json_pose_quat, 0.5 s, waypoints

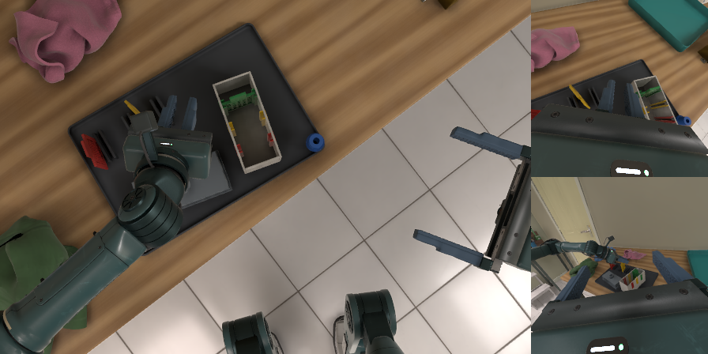R 418 -151 326, 54 84 -7, 84 -54 2, 110. L 604 137 126, 73 -24 -64, -30 -95 1, 18. Base. Camera 431 53 968, 6 -2 -100, -20 -98 1
{"right": {"position": [0.418, -0.151, 0.326], "rotation": [0.321, -0.637, -0.359, -0.602], "gripper": 0.110}, "left": {"position": [0.604, 0.137, 0.126], "rotation": [0.068, 0.896, -0.136, 0.416], "gripper": 0.018}, "base": [0.000, 0.000, 0.000]}

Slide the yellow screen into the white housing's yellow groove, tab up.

{"left": {"position": [0.598, 0.175, 0.123], "rotation": [-0.052, 0.900, 0.124, 0.416]}}
